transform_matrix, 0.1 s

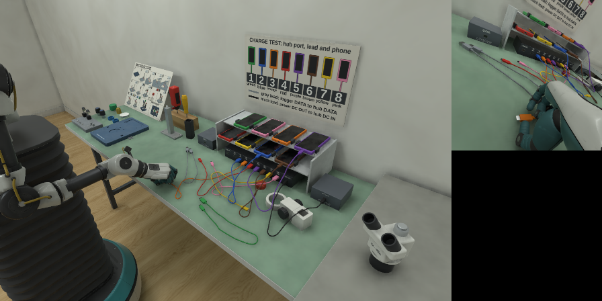R 408 -335 754, 31 5 -95, 83 -51 24, 10, tips 17 29 106, 18 65 108, 6 43 73, -10 41 62, -22 40 56. Base. Camera -79 -1121 1442, 62 58 -52, 66 -75 -4
matrix: 0.470 0.825 0.312 0.408 0.859 -0.510 0.054 -0.335 0.204 0.242 -0.948 0.754; gripper: 0.010; thumb: 0.017 0.029 0.106; index: 0.018 0.065 0.108; middle: 0.006 0.043 0.073; ring: -0.010 0.041 0.062; little: -0.022 0.040 0.056
base: 0.000 0.000 0.000

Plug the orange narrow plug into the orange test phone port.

matrix: 0.472 0.827 0.304 0.408 0.859 -0.510 0.054 -0.336 0.200 0.236 -0.951 0.762; middle: 0.006 0.044 0.073; ring: -0.010 0.041 0.064; little: -0.022 0.039 0.059
